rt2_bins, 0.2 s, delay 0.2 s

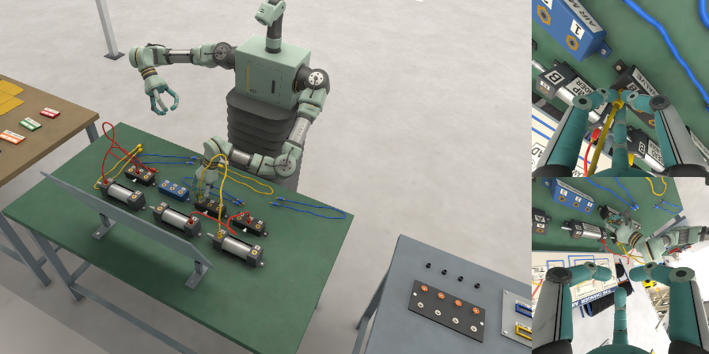R 413 -262 351, 32 70 -64, -22 71 67, 28, tips 0 -22 133, 19 11 132, -19 11 132. L 518 -61 63, 37 -11 -92, -90 23 -38, 9, tips 0 9 145, 10 -6 146, -14 -9 146. Base. Camera 1334 586 1234, -64 -28 -71, -45 89 6

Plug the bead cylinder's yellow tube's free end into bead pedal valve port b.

0 128 128 128 128 128 128 205 128 128 128 128 128 128 128 128 128 128 128 124 128 128 128 215 128 128 128 127 128 128 128 128 128 128 128 128
